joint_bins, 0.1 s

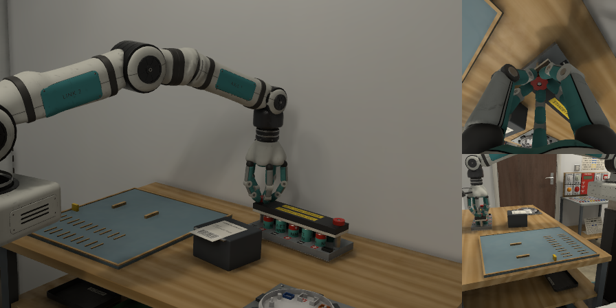R joints 23 68 42 0 70 86, 739 -283 94, -1 0 -100, -32 -95 0, 22, tips 0 -18 147, 17 -9 146, 14 14 147, -9 17 147, -18 -3 146. Torso joints 739. Base. Camera -803 -938 644, 87 43 -26, 45 -89 4

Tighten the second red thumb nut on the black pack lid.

128 128 127 128 129 147 11 128 128 128 128 128 128 128 128 128 128 128 128 128 128 128 128 128 128 128
